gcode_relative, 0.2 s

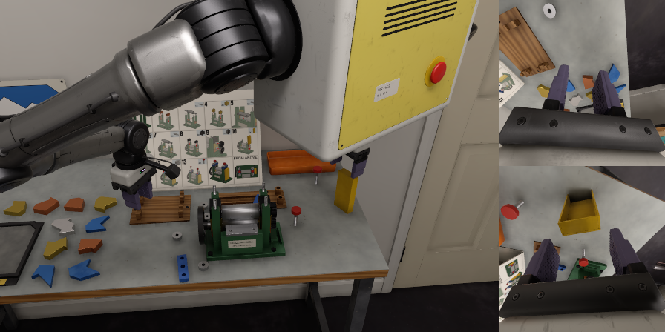R 201 -255 160, 0 0 -100, -100 3 0, 70. L 372 273 189, 0 0 -100, -47 88 0, 35. Base. Camera -422 521 830, 66 -48 -57, -59 -81 -1

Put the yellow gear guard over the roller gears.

T1 G91 G1 X0.0 Y-0.4 Z-12.0
